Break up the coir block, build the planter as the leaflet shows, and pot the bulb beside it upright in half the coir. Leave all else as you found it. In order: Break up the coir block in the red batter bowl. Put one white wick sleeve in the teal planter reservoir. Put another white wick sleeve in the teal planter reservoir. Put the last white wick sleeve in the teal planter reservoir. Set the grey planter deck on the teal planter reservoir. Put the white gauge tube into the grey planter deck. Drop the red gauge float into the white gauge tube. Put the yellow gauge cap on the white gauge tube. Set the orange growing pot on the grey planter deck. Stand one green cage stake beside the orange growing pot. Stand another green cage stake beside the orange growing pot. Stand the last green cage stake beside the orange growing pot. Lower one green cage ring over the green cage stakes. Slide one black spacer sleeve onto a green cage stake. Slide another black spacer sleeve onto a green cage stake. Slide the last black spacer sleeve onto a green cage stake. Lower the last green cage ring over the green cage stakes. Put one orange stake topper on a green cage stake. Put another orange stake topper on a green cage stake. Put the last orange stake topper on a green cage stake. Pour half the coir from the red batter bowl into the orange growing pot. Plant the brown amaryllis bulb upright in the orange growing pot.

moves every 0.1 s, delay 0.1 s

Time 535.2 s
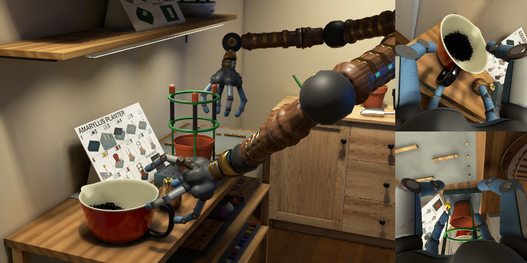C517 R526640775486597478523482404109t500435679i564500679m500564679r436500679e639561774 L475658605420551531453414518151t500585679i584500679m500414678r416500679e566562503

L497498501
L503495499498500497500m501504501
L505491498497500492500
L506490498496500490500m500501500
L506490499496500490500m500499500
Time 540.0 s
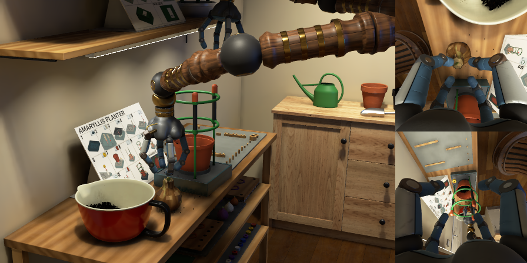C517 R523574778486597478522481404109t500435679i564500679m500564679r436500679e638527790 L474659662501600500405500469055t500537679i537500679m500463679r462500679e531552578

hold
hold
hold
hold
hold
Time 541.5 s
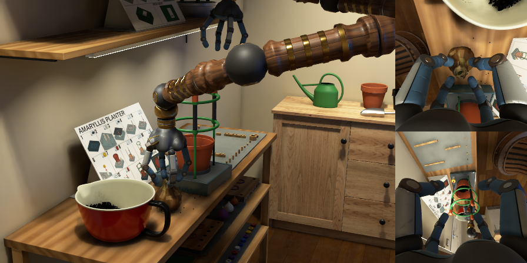C517 R525573777486597479522482404109t500435679i564500679m500564679r436500679e638527789 L476668659500600500405500469055t500537679i537500679m500463679r462500679e533559579

hold
Lt500497500i497500500m500503500r503500500
Lt500494500i495500500m500505500r506500500
Li495500500m500506500
L501499499t500494500i495500500m500506500r506500500
Lt500495500i495500500m500506500r506500500
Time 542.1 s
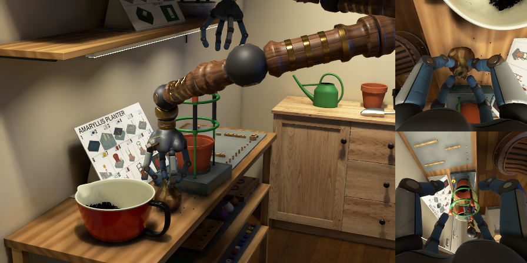C517 R525573777486597479522482404109t500435679i564500679m500564679r436500679e638527789 L476669659500600500405500469048t500533679i534500679m500466679r466500679e533559579

Lt500495500i495500500m500506500r506500500
Lt500494500i494500500m500501500r506500500
Lt500494500i494500500m500500499r506500500
Lt500494500i497500500r501500499
Lt500497497i494500496m499510496r507500496
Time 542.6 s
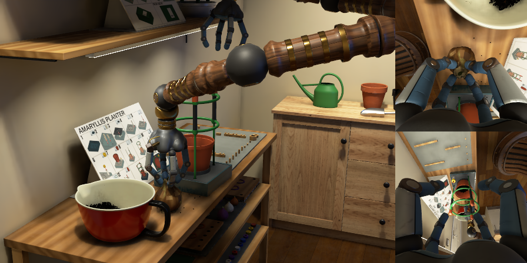C517 R525573777486597479522482404109t500435679i564500679m500564679r436500679e638527789 L476668659500600500405500469035t500525680i527500680m501470680r473500680e533559579

Lt500492494i485501491m499520491r516501491
Lt500487491i477501487m500528486r524500487
Lt500485492i477501487r524499487
hold
L501498499r523498488
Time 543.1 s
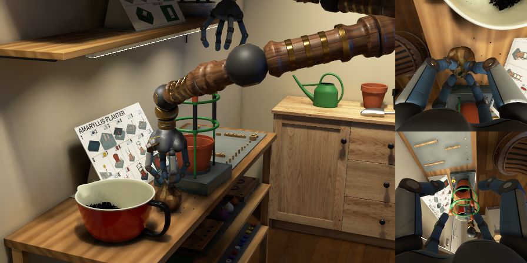C517 R525573777486597478522482404109t500435679i564500679m500564679r436500679e638527789 L476669659500600500405500469031t500523678i526500678m501473679r475501678e533559579

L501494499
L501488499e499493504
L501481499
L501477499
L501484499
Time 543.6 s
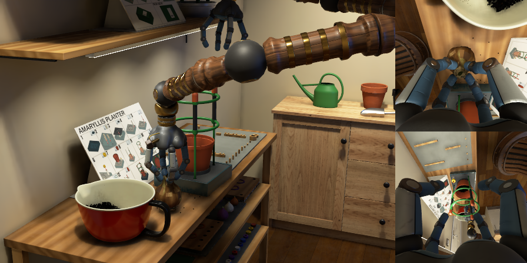C517 R525573777486597479522482404109t500435679i564500679m500564679r436500679e638527789 L476665659500600500405500469031t500523678i526500678m501473679r475501679e532556578

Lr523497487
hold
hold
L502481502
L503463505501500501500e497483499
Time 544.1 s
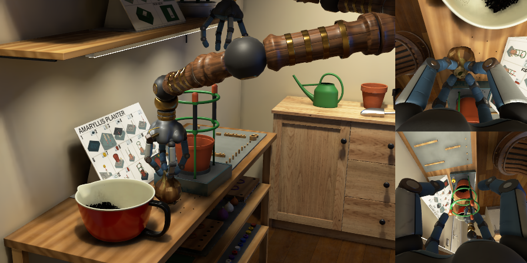C517 R525573777486597479522482404109t500435679i564500679m500564679r436500679e638527789 L476661659500600500405500469031t500523678i526500678m501473679r475501679e532554577

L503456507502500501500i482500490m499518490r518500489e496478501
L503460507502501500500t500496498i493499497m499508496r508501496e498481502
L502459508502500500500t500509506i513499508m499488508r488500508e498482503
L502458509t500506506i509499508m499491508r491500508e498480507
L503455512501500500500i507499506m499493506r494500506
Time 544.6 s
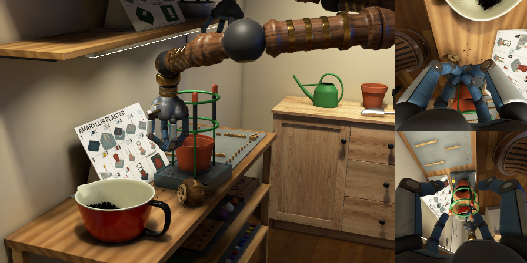C517 R525573777486597479522482404109t500435679i564500679m500564679r436500679e638527789 L477640664498600503405499469007t500514674i512501672m501488673r489500673e531542574

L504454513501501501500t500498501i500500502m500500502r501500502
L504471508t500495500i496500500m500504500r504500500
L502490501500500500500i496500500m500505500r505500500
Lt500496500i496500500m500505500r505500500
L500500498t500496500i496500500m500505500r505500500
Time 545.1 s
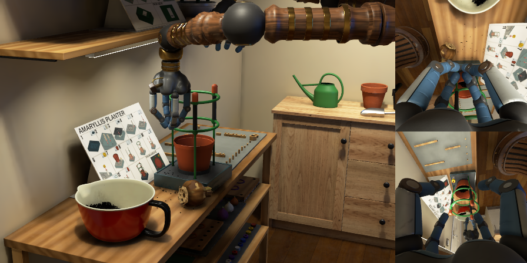C517 R525573777486597478522482404109t500435679i564500679m500564679r436500679e638527789 L478623669497600504405499469012t500515679i517500679m500483679r485500679e530533575

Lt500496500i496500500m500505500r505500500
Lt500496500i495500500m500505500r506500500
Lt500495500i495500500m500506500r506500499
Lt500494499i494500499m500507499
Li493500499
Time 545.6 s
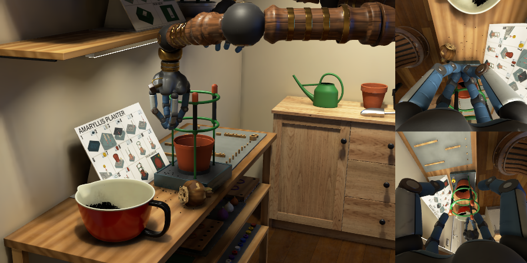C517 R525573777486597479522482404109t500435679i564500679m500564679r436500679e638527789 L477623669498600504405499469005t500512680i513500680m500487680r489500681e530533575

L502501499t500499498i497500498m500503497
L505507498501502500500t500516501i514500501m500486500r488501501
L507512497502504500500t500540502i538500500m500462500r462500500
L507514497502504499500t500552500i548500499m500452499r453500499
L508515497502504499500t500535497i540500498m500460498r458500497
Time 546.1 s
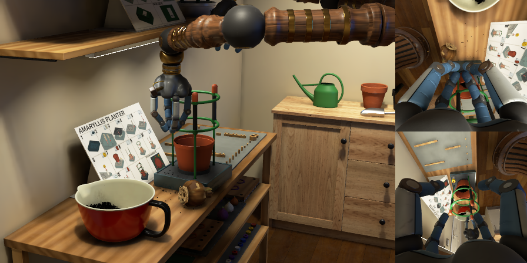C517 R525573777486597478522482404109t500435679i564500679m500564679r436500679e638527789 L479626668498600505404499472031t500527682i524500681m500477681r478500682e530535574

L508515497502505499500t500517496
L508514497502504499500m500490499e501511498
L508514497503504500500e500510499
L507514497503504500500t500501500
L508515497502504499500
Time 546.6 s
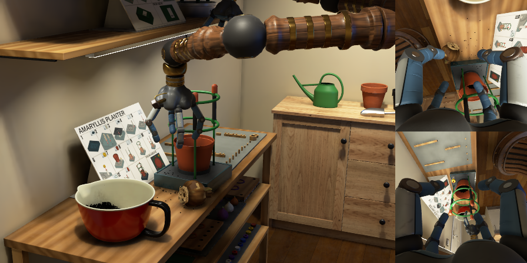C517 R525573777486597478522482404109t500435679i564500679m500564679r436500679e638527789 L483634668500600509402502480107t500563679i564500679m500437679r437500679e531540570

L509516497502504499500
L507514498502504499500
L507514497502504499500
L508514497502504500500
L508514497502504500500e501510500
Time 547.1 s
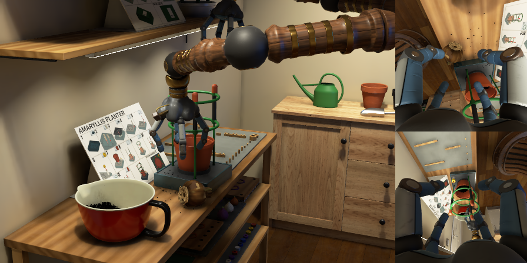C517 R525573777486597479522482404109t500435679i564500679m500564679r436500679e638527789 L487643667503599513401504488107t500564679i564500679m500437679r436500679e532547567

L508514497502504499500e501509501
L507514498502504499500
L507514498502504499500
L508515497502504499500
L508514497502504500500
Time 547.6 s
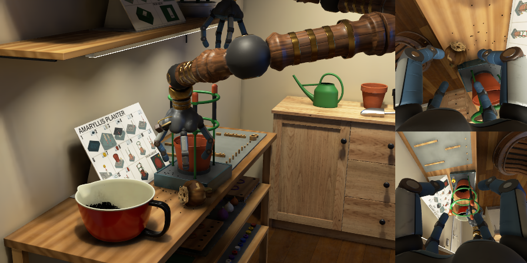C517 R525573777486597479522482404109t500435679i564500679m500564679r436500679e638527789 L490650666505599516400506496107t500564679i564500679m500437679r436500679e532552565

L508514497502504500500
L506514497502504499500
L505514498502503499500
L504514499e502510505
L502513499500501500500e501506508
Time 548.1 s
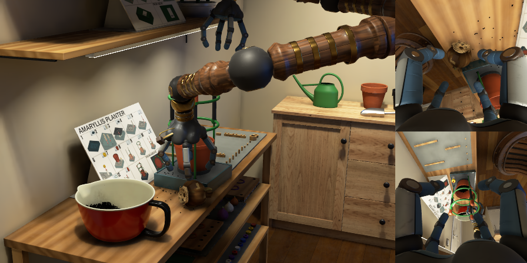C517 R525573777486597479522482404109t500435679i564500679m500564679r436500679e638527789 L494660666508598519400507504107t500564679i564500679m500437679r436500679e534559563

L502512499
L502511499
L501506499
hold
hold
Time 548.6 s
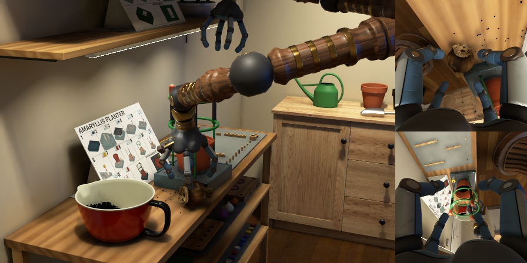C517 R525573777486597479522482404109t500435679i564500679m500564679r436500679e638527789 L495666666509598519400508505107t500564679i564500679m500437679r436500679e535562564

hold
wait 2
L502508501
L503518503
L503522503
L503521503501500501500
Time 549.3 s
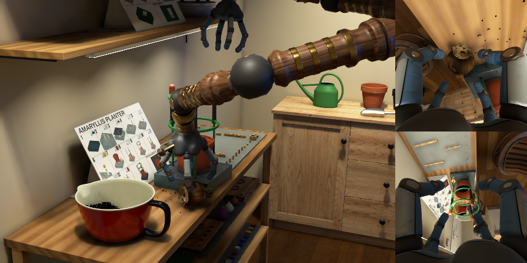C517 R525573777486597479522482404109t500435679i564500679m500564679r436500679e638527789 L495670666508598519400508505107t500564679i564500679m500437679r436500679e535564566

L503519503e503511511
L503517503
L502515502
L502515502
L502512502
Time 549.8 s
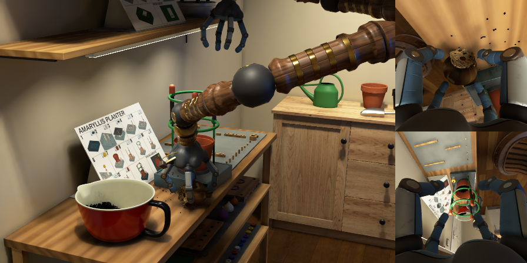C517 R525573777486597479522482404109t500435679i564500679m500564679r436500679e638527789 L496681669508598519400507505107t500564679i564500679m500437679r436500679e537570570

L502509501
hold
L501501499
Lt500497500i497500500m500503500r503500500
Lt500495500i495500500m500505500r505500500
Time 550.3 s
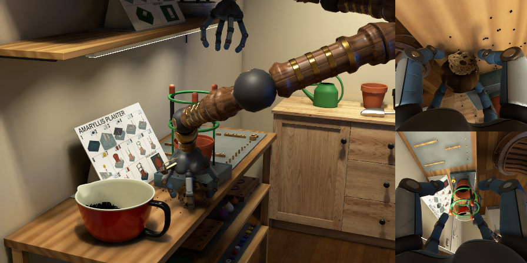C517 R525573777486597479522482404109t500435679i564500679m500564679r436500679e638527789 L496685670508598520400507505107t500564679i564500679m500437679r436500679e538573572

Lt500495500i495500500m500505500
Lt500495500i495500500m500505500r505500500
Lt500501500i494500500m500501500r505500500
Lt500501500r505500500
Li494500500r505500500
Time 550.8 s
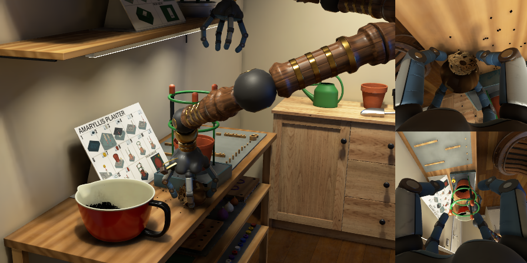C517 R525573777486597479522482404109t500435679i564500679m500564679r436500679e638527789 L496685669508598520400507505101t500560679i556500679m500440679r443500679e538573572

Li494500500r505500500
Li494500500r505500500
Li494500500r505500500
Lt500493499i492500498m500510498r508500498
Lt500487497i482500494m500519495r517500495
Lt500482495i475500490m500526492r525500491
